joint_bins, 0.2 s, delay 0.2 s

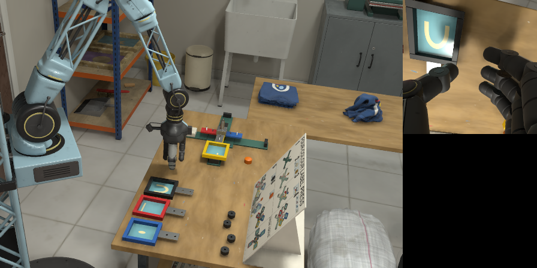R joints -2 25 -6 133 7 22 -74, 526 -26 91, 0 0 -100, 43 90 0, 34, tips 0 -30 176, 30 27 178, 0 27 178, -30 27 178. Torso joints 543. Base. Camera -27 -1409 1117, 37 77 -52, 92 -39 7

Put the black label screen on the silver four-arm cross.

131 132 130 130 130 121 128 57 128 128 128 128 128 128 128 128 128 128 128 128 128 128 128 128
